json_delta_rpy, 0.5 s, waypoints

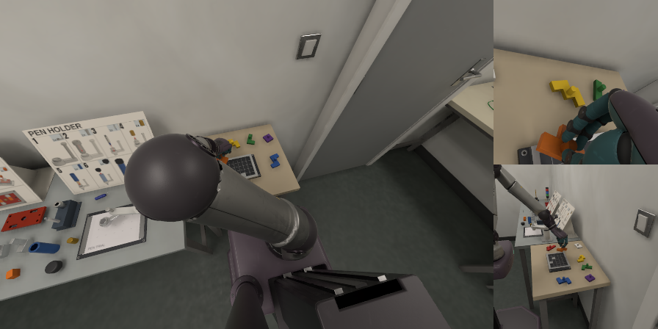R 458 163 86, 2 0 -100, 80 -59 2, 4, tips 15 36 124, 24 56 126, 5 56 125, -10 41 56, -22 42 51. Camera 8 141 714, 51 -12 -85, -22 -98 0

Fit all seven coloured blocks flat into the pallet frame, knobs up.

{"arm": {"position": {"x": -37.9, "y": -82.4, "z": -4.4}, "rotation": {"roll": -0.8, "pitch": 0.1, "yaw": -50.1}, "grip": 0.00, "thumb": {"thumb_x": 1.9, "thumb_y": 11.3, "thumb_z": -3.9}, "index": {"index_x": -1.8, "index_y": -6.8, "index_z": -2.0}, "middle": {"middle_x": 0.8, "middle_y": -3.9, "middle_z": -1.8}, "ring": {"ring_x": 0.0, "ring_y": 1.9, "ring_z": -0.9}, "little": {"little_x": 0.4, "little_y": 0.0, "little_z": -0.2}}}
